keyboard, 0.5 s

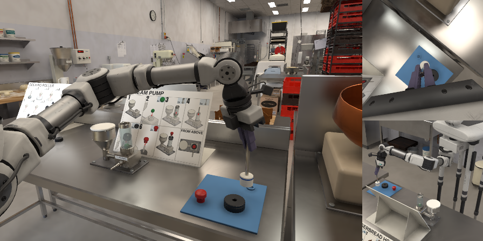R 182 238 589, 31 94 15, 45 0 -90, 9. Camera 405, -1 27 96, 100 3 0

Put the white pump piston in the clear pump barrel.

> a38 r40 w22 q4 x3
